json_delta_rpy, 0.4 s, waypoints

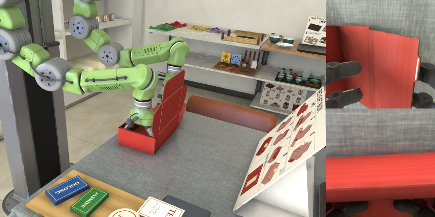R 501 -43 0, 0 0 -100, -100 -4 0, 30, tips 18 -23 131, 18 24 131, -18 23 131, -18 -23 131. L 474 212 43, 2 -25 -97, -4 97 -25, 40, tips 19 27 130, 18 -29 131, -18 -30 131, -18 30 131. Base. Camera 949 -790 551, -40 81 -42, 88 47 6

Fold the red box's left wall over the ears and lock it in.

{"right": {"position": {"x": -3.7, "y": -1.0, "z": -13.5}, "rotation": {"roll": -0.1, "pitch": 0.3, "yaw": 0.4}, "grip": 0.27, "thumb": {"thumb_x": -0.1, "thumb_y": -0.1, "thumb_z": 0.8}, "index": {"index_x": 0.0, "index_y": 3.4, "index_z": 4.7}, "middle": {"middle_x": 0.0, "middle_y": 3.5, "middle_z": 2.8}, "ring": {"ring_x": 0.0, "ring_y": -1.8, "ring_z": 2.1}}, "left": {"position": {"x": -0.6, "y": -45.1, "z": 56.3}, "rotation": {"roll": -0.2, "pitch": -4.3, "yaw": 2.8}, "grip": 0.34, "thumb": {"thumb_x": 0.0, "thumb_y": 1.9, "thumb_z": 0.5}, "index": {"index_x": 0.0, "index_y": -0.7, "index_z": -0.8}, "middle": {"middle_x": 0.0, "middle_y": -0.8, "middle_z": 0.3}, "ring": {"ring_x": 0.0, "ring_y": -0.2, "ring_z": 0.1}}, "base": {"forward": 0.0, "left": 0.1, "turn_left": 0.0}}
